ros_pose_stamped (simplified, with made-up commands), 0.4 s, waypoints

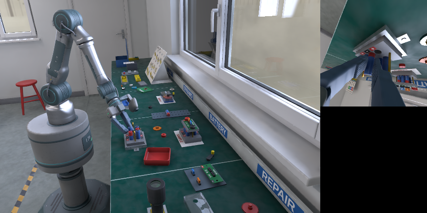R 470 -193 63, 52 -48 -71, 70 71 3, 16. Base. Camera 695 -1233 629, -6 92 -39, 100 5 -5
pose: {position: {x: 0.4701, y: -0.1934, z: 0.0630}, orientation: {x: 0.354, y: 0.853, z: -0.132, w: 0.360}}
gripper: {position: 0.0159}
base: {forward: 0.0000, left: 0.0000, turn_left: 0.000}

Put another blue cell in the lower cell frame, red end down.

pose: {position: {x: 0.4701, y: -0.1933, z: 0.0536}, orientation: {x: 0.354, y: 0.853, z: -0.132, w: 0.361}}
gripper: {position: 0.0071}
